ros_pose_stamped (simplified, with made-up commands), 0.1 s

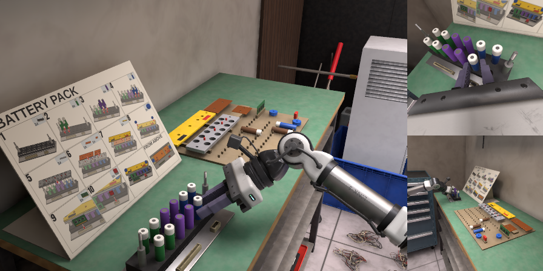R 749 300 52, 74 38 -55, 47 -88 2, 24. Base. Camera 503 918 557, 33 -83 -45, -93 -37 0
pose: {position: {x: 0.7486, y: 0.3002, z: 0.0522}, orientation: {x: -0.854, y: -0.217, z: -0.460, w: 0.107}}
gripper: {position: 0.0239}
base: {forward: 0.0000, left: 0.0000, turn_left: 0.000}

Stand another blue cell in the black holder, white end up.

pose: {position: {x: 0.7486, y: 0.3003, z: 0.0525}, orientation: {x: -0.854, y: -0.217, z: -0.460, w: 0.108}}
gripper: {position: 0.0319}
